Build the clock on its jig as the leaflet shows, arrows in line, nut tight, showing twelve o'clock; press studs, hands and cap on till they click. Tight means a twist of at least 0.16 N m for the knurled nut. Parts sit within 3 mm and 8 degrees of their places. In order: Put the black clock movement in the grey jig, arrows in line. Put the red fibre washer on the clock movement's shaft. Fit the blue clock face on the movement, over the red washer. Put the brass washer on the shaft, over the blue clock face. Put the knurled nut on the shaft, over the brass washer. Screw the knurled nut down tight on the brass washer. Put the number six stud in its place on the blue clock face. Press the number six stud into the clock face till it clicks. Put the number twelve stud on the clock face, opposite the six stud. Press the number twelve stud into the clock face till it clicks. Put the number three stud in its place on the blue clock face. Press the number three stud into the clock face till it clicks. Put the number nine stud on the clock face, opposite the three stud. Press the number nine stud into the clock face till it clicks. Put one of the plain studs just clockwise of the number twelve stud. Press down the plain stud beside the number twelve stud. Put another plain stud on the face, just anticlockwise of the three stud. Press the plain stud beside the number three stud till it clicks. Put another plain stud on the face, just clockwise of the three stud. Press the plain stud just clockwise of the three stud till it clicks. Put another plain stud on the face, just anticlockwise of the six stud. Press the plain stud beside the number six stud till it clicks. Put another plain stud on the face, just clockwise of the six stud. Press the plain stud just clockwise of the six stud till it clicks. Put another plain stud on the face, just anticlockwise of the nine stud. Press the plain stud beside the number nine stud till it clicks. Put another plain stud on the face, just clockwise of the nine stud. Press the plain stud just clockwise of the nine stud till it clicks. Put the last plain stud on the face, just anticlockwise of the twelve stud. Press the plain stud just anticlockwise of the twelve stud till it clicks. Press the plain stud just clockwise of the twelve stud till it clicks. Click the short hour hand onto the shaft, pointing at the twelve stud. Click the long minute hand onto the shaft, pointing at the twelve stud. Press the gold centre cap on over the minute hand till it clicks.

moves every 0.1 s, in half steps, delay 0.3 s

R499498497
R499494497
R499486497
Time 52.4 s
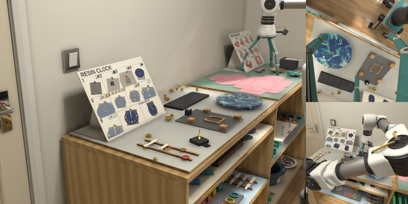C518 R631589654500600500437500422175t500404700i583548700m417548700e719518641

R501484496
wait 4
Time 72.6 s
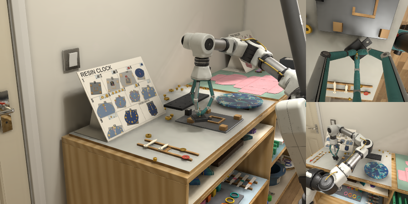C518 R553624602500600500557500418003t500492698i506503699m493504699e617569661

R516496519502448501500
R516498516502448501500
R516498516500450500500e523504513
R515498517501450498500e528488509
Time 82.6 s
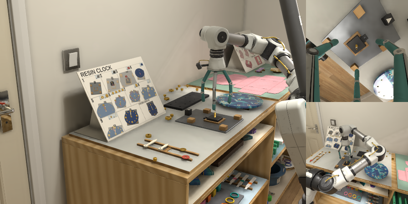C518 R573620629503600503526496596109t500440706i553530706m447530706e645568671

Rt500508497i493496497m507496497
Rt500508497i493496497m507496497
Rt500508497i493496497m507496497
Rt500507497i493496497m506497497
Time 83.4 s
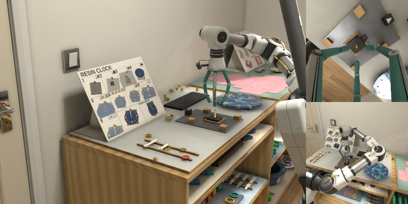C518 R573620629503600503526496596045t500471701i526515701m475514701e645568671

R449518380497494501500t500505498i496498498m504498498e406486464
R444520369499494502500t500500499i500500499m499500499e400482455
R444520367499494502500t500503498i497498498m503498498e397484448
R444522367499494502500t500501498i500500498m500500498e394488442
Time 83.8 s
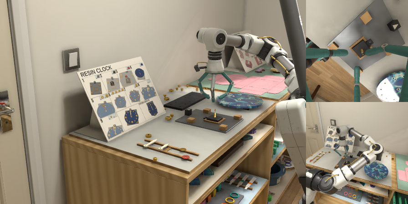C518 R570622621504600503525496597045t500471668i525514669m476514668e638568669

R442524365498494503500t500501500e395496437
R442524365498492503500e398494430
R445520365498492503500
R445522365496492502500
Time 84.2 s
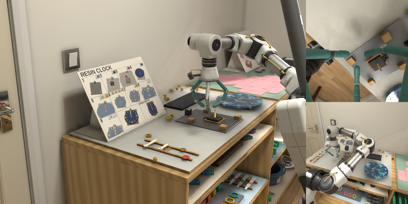C518 R560625600504600503521497598038t500475667i522513667m478512667e620564660

R443522368496494502500
R444522367496494502500
R444522367498492503500e416506401
R442522365e420508394
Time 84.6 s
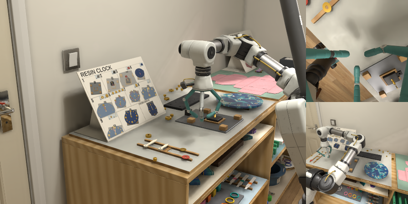C518 R551629579503600502517498598039t500474667i522513667m478513667e603562647

R444524369499492502500e430508394
R446526373498494503500
R455534389498494503500
R464544415
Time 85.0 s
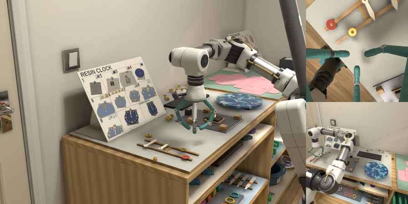C518 R541633557502600501514499599039t500474667i522513667m478513667e589563631

R477542445
R489528470499498502500
hold
hold
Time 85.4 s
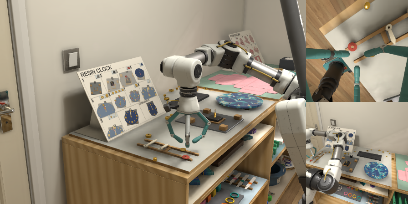C518 R533639539502600500510499599039t500474667i522513667m478513667e579566614

R501498498
hold
hold
hold
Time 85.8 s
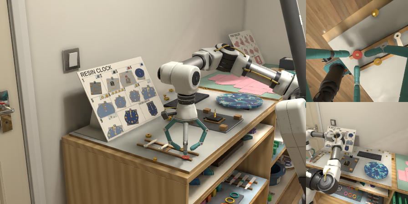C518 R532642535501600500510500600039t500474667i522513667m478513667e577568611

R502498501
hold
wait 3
R503512499
R504526501502500501500
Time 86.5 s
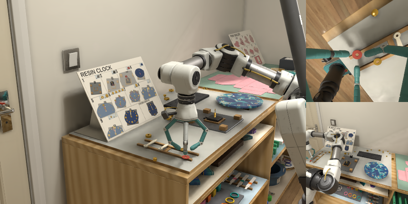C518 R532642536501600500510500600039t500474667i522513667m478513667e577568612

R504534501
R504532501
hold
R503510499
R501502498
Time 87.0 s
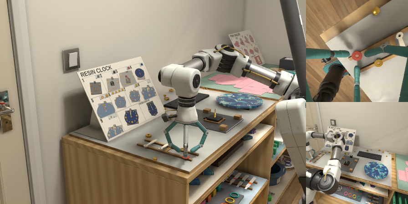C518 R532645536501600500510500600039t500474667i522513667m478513667e577569612

hold
hold
hold
hold
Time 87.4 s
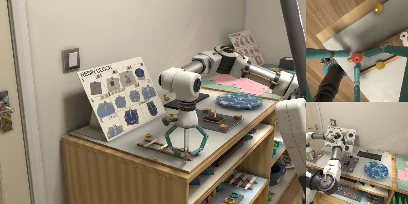C518 R532648536501600500510499600039t500474667i522513667m478513667e577570613

Rt500505500i496497500m504498500
hold
Rt500505500i496497500m504498500
Rt500505500i496498500m504498500
Rt500505500i496498500m504498500
Rt500505500i496498500m504498500
Rt500505500i496498500m504497500
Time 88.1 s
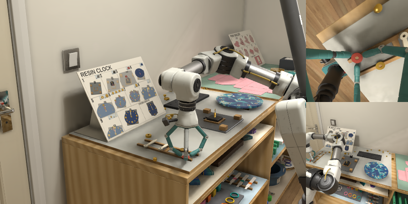C518 R532648536501600500510499600030t500479667i518510667m481511667e577570613

Rt500501500i499500500m500499500
Rt500501498i497498498m503498498
Rt500503498i495497497m505497497
R501494498t500503498
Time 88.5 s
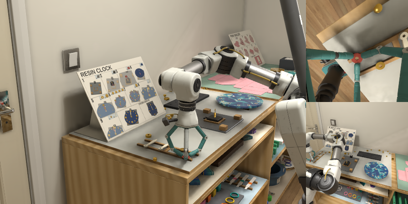C518 R532648536500600500510500600021t500485667i515509668m485509668e577570613

R501484498i496498498m505498498
R501466498
R501442498
R506420509
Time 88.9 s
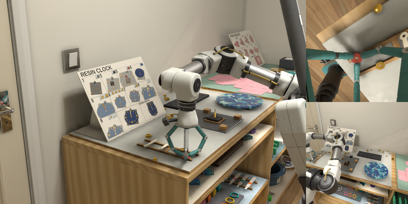C518 R532648536501600500510499600020t500485667i515508667m485508667e577570613

R514404529
R526412557
R542436587
R550464610e559488604
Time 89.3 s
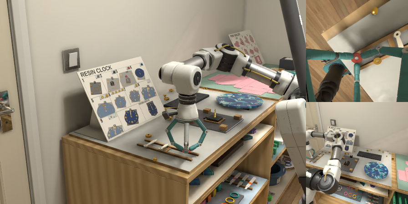C518 R532641536500600500510500600020t500485667i515508667m485509667e578567612

R556484623e567498614
R558492627e573504613
R559496626e580512613
R559498626e583518608
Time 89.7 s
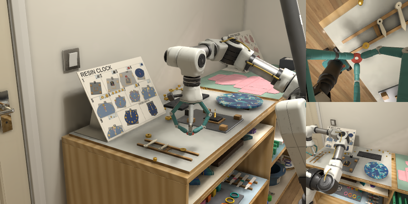C518 R538629548500600500510500600020t500485667i515508667m485509667e585562623

R559498626e588520602
R557500625e591522594
R557500625e598522590
R557498625
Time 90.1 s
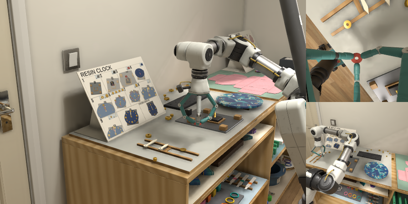C518 R547628569500600500510500600020t500485667i515508667m485509667e598562642

R557498625
R556498626
R557498625
R556498623e612532556
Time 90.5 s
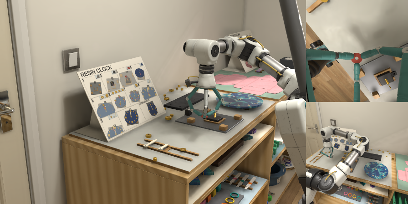C518 R556629590500600500509500600020t500485667i515508667m485509667e614566657

R555500621e609530546
R550506610e602532539
R544516591e586532530
R531520565
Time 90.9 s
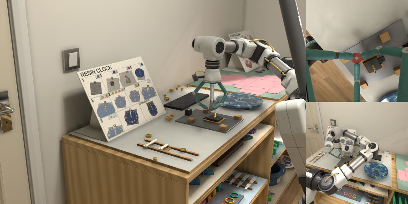C518 R565629611500600500509500600020t500485667i515508667m485509667e632571668

R517512536
hold
R502500501
hold
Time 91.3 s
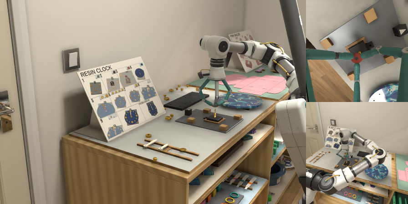C518 R573631628500600500510500600020t500485667i515508667m485509667e646575673

hold
hold
hold
R499498494
hold
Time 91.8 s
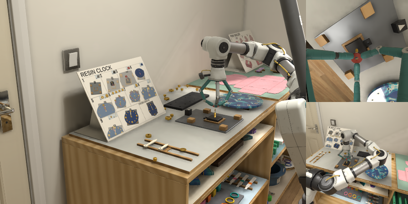C518 R574632630500600500510500600020t500485667i515508667m485509667e648576674

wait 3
R498504499
R498510499
R498518499
R499522497
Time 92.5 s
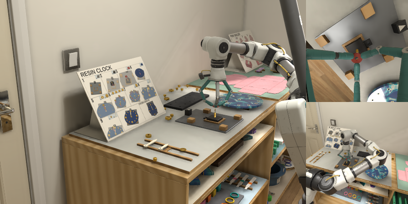C518 R574632629500600500509500600020t500485667i515508667m485509667e648576674

R499526497
R501528498
R501528498
R501528498
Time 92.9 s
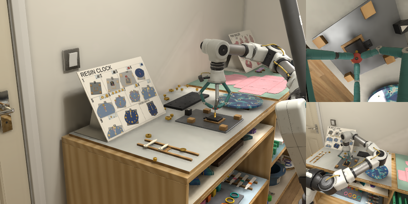C518 R573635629501600500509500600020t500485667i515508667m485509667e648577674

R499528497
R499528497t500502499i496497498m505497497
R499524497
R501520498
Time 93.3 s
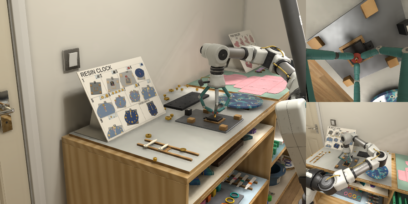C518 R573640630501600500510500600020t500485667i515508667m485509667e648580675

hold
hold
hold
Ri497498498m503498498
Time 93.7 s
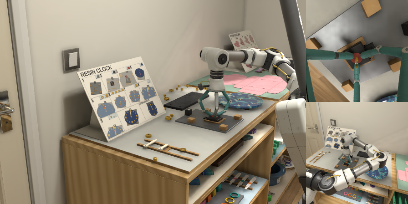C518 R573644630501600500510500600020t500484667i515507667m485508667e648582675

Rt500501500i499499500m501499500
Rt500499500i501500500m499500500
Rt500498500i501501500m499501500
Rt500497500i502501500m498501500
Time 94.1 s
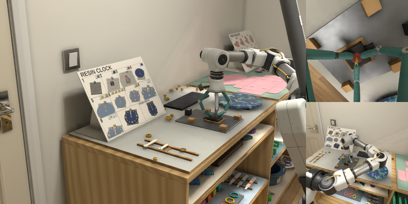C518 R573644630500600500510500600020t500484667i515508667m485508667e648582675

Rt500497500i503502500m497502500
Rt500496500i504502500m496502500
Rm498501500
hold
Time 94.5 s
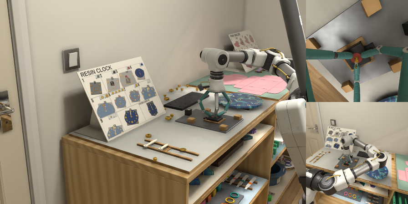C518 R573644630500600500510500600024t500482667i516508667m483509667e648582675

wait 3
R499496497
R499488497
R501476496t500499500i500501500
R501456496m500501500
R499436497e502474494
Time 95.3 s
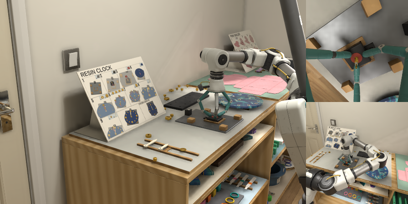C518 R573644630500600500510500600031t500479667i520510667m481511667e648582675

R499418497e503466492
R499404497t500499501e499456487
R502406497
R501418496
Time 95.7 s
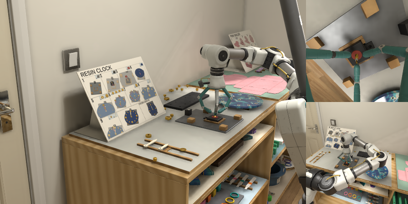C518 R573639630500600500510500600032t500478667i520511667m481511667e648580675

R501446496
hold
R499488497
hold
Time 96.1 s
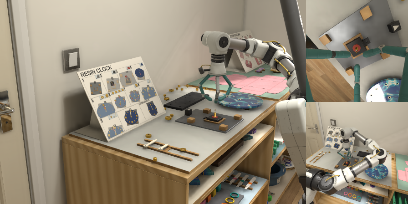C518 R573624629500600500510500600033t500477668i520511667m481512667e647573673

hold
hold
Rt500505504i499500504m501499505
Rt500522515i493498520m504497520
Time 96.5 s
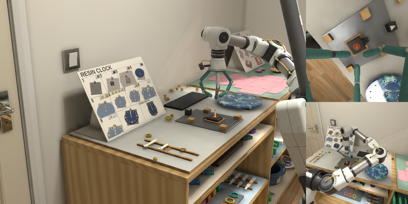C518 R573621629500600500510500600033t500477668i520511667m481512667e647572672

Rt500546521i488498536m513491537
Rt500566513i479495536m517489535
Rt500574492i480494522m517489521
Rt500554483i486495507m511493506
Ri493497500m506496501
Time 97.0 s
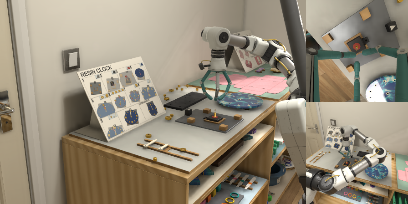C518 R573621629500600500510500600014t500500685i516511690m483510691e647572672

Rt500506496i497498498m502500499
Rt500488508i500496489m508498489
Rt500455522i506497466m501503467
Rt500437522i512500444m489510450
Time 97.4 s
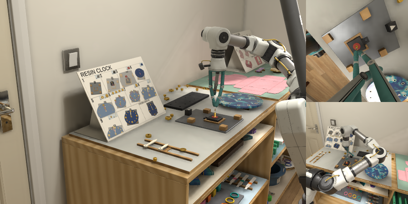C518 R573621629500600500509500600046t500575675i500508713m498498712e647572672

Rt500446514i514502452m480515450
hold
Rt500479506i502503490m496508484
Rt500491501i503501494m498502496
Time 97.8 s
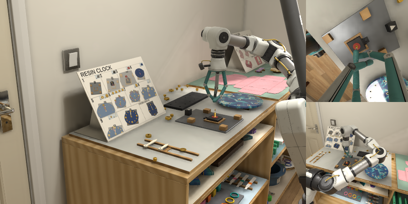C518 R573621629500600500510500600020t500535695i501506679m505494675e647572672

Ri502501494
Rt500503496i501500495
hold
Rt500508494
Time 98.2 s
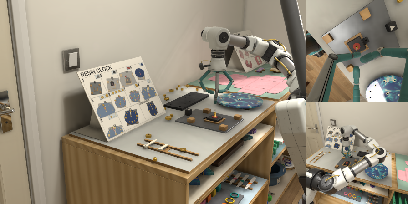C518 R573621629500600500510500600011t500505699i513508651m486506647e647572672

Rt500506495
hold
hold
hold
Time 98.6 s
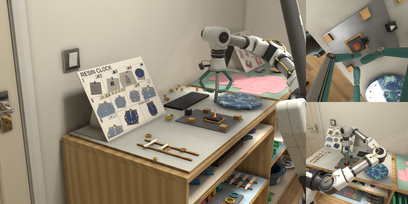C518 R573621629500600500509500600014t500509694i514508646m487507646e647572672

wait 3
R504498501502508501500
R509498504501516503500
R518498510501526506500
R524500514501536506500
R527500517500542507500
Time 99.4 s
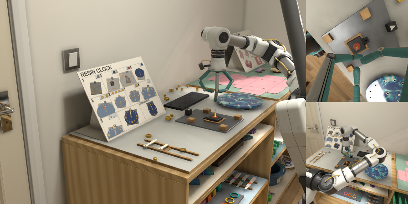C518 R573621630500600500510500599017t500513691i514508646m487507646e647572672

R527502517500546507500
R529502518499548509500
R529502518499548509500e557506505
R531500519499548509500
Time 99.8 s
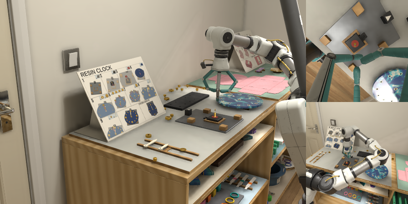C518 R577621632498600501528500596017t500513691i514508646m487507646e653572673

R529500518497548508500
R529500518497548508500
R529502518496548509500
R530500516496548509500
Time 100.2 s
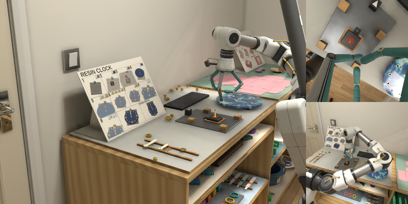C518 R581622635493600502552502585017t500513691i514508646m487507646e661573674

R530500516496548509500
R529500518494548508500
R529502518494548508500
R531502519494546508500
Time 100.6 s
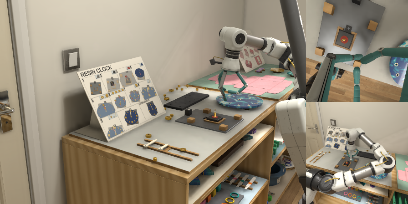C518 R585623639488599502573507568017t500513691i514508646m487507646e670576674

R532502517494546508500
R531500519493546510500e562522492
R529502518493548510500e560520490
R529502518492548509500
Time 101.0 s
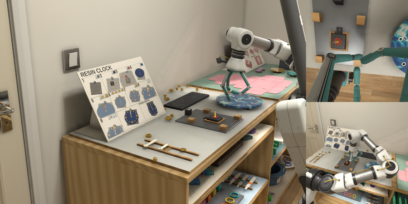C518 R590623642484599503588513546017t500513691i514508646m487507646e678578674

R529502518492548509500
R529502518490546510500
R529500518490546510500
R530500516489546509500
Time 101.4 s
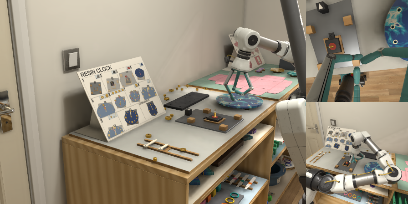C518 R594624646479598504596520520017t500513691i514508646m487507646e688581673

R530500516489546509500
R529502518489546509500
R529502518489546509500
R529502518488546511500
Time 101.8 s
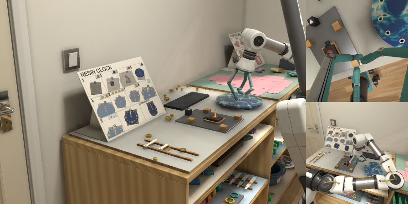C518 R599624649475597504597525494017t500513691i514508646m487507646e696585671

R529502518488546511500
R531500519488546511500
R531500519486546510500
R529500518486544510500
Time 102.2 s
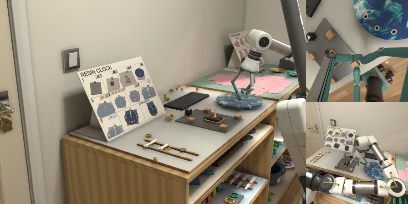C518 R603625652471596504590529467017t500513691i514508646m487507646e704590668

R529502518485544511500
R529502518485544511500
R530502516483544510500
R530500516483544510500
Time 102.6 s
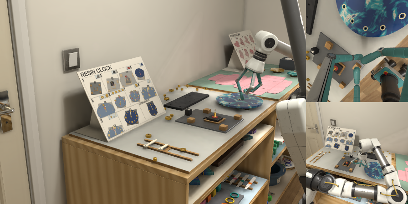C518 R608625656466594505576531443017t500513691i514508646m487507646e712595665

R529502518483544510500
R529502518483544510500
R529502518483544510500e539534471
R529500518480544511500e538534470
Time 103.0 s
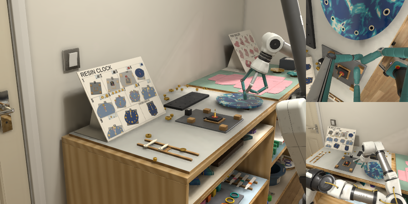C518 R613626659462592506558529424017t500513691i514508646m487507646e719599660

R529500518480544511500e536536469
R531500519480544511500
R530500516480542511500
R529502518479542512500
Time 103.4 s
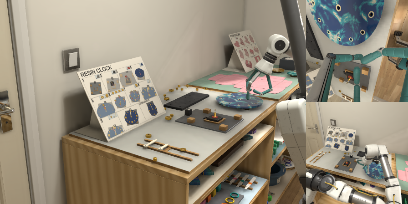C518 R617627662458590507535523409017t500513691i514508646m487507646e725604656

R529502518479542512500
R531502519479542512500
R531502519478542511500
R529502518478542511500
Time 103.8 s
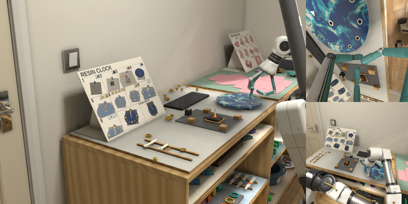C518 R622627666454588507511514402017t500513691i514508646m487507646e730609650

R529502518478542511500
R529500518478540511500
R529500518478540511500
R529502518477540513500
